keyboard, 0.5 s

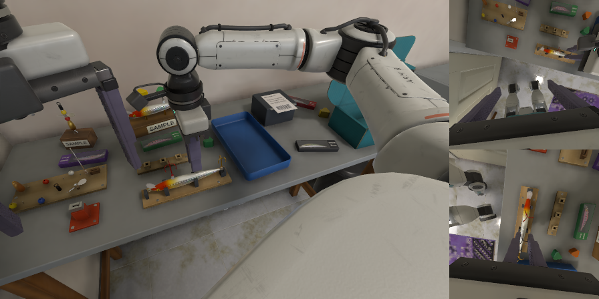R -73 373 359, 1 100 1, -38 -1 93, 20. L -179 211 162, 0 100 0, 72 0 69, 128. Base. Camera 1296, 0 68 73, 100 0 0

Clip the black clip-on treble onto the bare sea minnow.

R> f3 z20
